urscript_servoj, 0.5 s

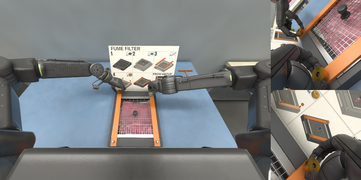R joints 94 45 -117 127 37 -59 84, 452 -105 66, -1 0 -100, 95 30 -1, 22, tips 13 22 104, 20 55 105, 5 56 105, -8 36 47, -18 35 43. L joints 97 45 -119 105 119 -38 -52, 454 107 66, 1 2 -100, 2 100 2, 21, tips 14 -23 104, 20 -58 105, 4 -56 105, -9 -36 47, -18 -35 43. Torso joints 745. Base. Head 0 55. Camera 125 0 554, 57 0 -82, 0 -100 0
servoj([1.6346, 0.7904, -2.0496, 2.2189, 0.6458, -1.0306, 1.4730]) # right
rq_move(187) # right
set_thumb([0.013, 0.022, 0.104]) # right
set_index([0.020, 0.055, 0.105]) # right
set_middle([0.005, 0.056, 0.105]) # right
set_ring([-0.008, 0.036, 0.047]) # right
set_little([-0.018, 0.035, 0.043]) # right
servoj([1.6910, 0.7918, -2.0825, 1.8349, 2.0727, -0.6550, -0.9162]) # left
rq_move(188) # left
set_thumb([0.014, -0.023, 0.104]) # left
set_index([0.020, -0.058, 0.105]) # left
set_middle([0.004, -0.056, 0.105]) # left
set_ring([-0.009, -0.036, 0.047]) # left
set_little([-0.018, -0.035, 0.043]) # left
set_torso([0.745])
set_base([0.000, 0.000, 0.0000])
set_head([0.0009, 0.9596])

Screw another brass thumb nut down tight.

servoj([1.8620, 0.3259, -2.2618, 2.0776, 1.0972, -1.4085, 2.5331]) # right
rq_move(236) # right
set_thumb([0.013, 0.044, 0.097]) # right
set_index([0.019, 0.045, 0.102]) # right
set_middle([0.004, 0.045, 0.101]) # right
servoj([1.6139, 0.4642, -2.0009, 1.4071, 2.3040, -1.4268, -2.0443]) # left
rq_move(236) # left
set_thumb([0.016, -0.049, 0.094]) # left
set_index([0.017, -0.041, 0.099]) # left
set_middle([0.004, -0.043, 0.099]) # left
set_torso([0.744])
set_base([0.000, 0.000, -0.0001])
